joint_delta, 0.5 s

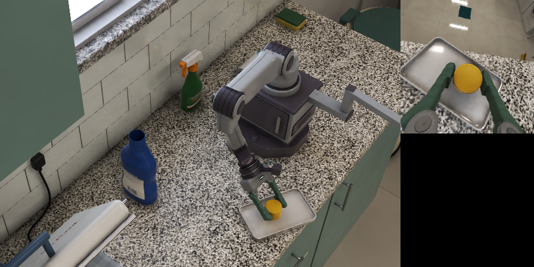R joints -8 70 134 122 56 -29, 277 191 47, 8 72 -69, 99 -11 0, 47. Camera 1293 659 1592, -54 -39 -75, -62 79 3

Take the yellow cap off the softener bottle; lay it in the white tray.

R501509493499498498490
